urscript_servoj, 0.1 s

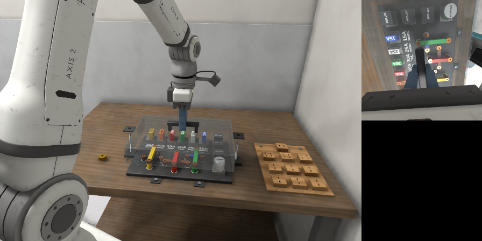R joints 1 17 114 0 49 68, 517 -6 118, 0 0 -100, -93 -36 0, 16. Torso joints 469. Base. Camera -94 -317 458, 80 42 -43, 47 -88 1
servoj([0.0140, 0.2984, 1.9956, 0.0016, 0.8487, 1.1862])
rq_move(219)
set_torso([0.469])
set_base([0.000, 0.000, 0.0000])

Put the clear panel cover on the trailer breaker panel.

servoj([0.0141, 0.3052, 2.0004, 0.0020, 0.8370, 1.1860])
rq_move(255)
